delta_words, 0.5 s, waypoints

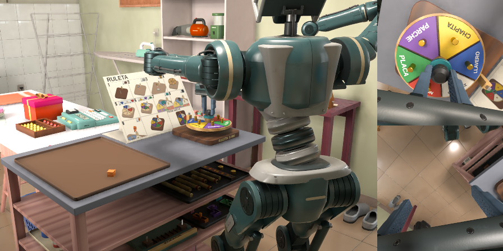R 474 281 1573, 0 100 0, -97 0 -26, 110. L 83 418 1635, 0 100 0, -84 0 55, 30. Base. Camera 530, 0 28 96, 100 1 0

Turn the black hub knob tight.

R right 0 L left 1 up 2 away 1 ccw 1 open 10 B500500500
